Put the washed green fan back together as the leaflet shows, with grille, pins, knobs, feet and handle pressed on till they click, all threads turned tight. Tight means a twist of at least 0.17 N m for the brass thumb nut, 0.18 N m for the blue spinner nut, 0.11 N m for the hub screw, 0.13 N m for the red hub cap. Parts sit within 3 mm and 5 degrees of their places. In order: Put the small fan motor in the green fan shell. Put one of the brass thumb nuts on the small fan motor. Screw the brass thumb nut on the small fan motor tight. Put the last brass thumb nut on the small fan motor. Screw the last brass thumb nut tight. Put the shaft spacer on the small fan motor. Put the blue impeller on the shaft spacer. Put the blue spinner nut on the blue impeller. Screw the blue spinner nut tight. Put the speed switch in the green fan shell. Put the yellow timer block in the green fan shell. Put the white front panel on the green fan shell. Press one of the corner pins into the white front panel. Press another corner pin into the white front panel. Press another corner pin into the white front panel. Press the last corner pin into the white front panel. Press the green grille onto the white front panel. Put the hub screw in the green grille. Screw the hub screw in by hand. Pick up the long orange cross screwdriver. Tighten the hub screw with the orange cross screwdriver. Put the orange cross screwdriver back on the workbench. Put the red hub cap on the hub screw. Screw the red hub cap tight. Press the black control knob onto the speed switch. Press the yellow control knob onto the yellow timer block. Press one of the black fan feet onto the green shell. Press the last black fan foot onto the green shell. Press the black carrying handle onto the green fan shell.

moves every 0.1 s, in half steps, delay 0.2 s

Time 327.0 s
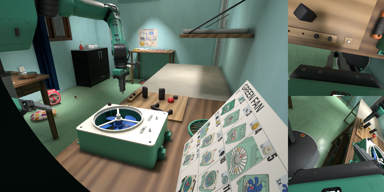C522 R401573377528557578577439517110e296560352 L465576457501600500467500406014e447472534

L441486412
L445486411
L455486405
L464486401
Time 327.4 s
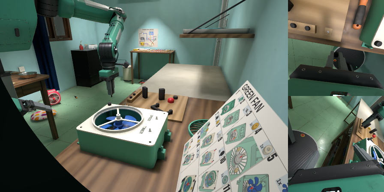C522 R401573377528557578578439517110e296560352 L453573439501600500467500406014e459480522

L475486398
L484486396e557532395
L488486396e552526392
L490486396e544524390
